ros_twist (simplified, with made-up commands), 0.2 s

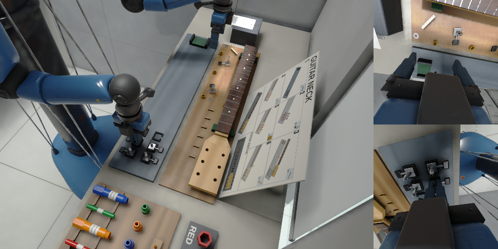R 361 -172 43, 0 0 -100, -100 2 0, 8. L 473 345 88, 0 0 -100, 0 -100 0, 94. Base. Camera 631 -536 742, -16 55 -82, 94 33 3

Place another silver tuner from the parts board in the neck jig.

right_twist: {linear: {x: 0.000, y: 0.000, z: 0.000}, angular: {x: 0.00, y: 0.00, z: 0.00}}
right_gripper: {position: 0.024}
left_twist: {linear: {x: 0.000, y: 0.000, z: 0.000}, angular: {x: 0.00, y: 0.00, z: 0.00}}
left_gripper: {position: 0.094}
cmd_vel: {linear: {x: 0.000, y: 0.000}, angular: {z: 0.00}}
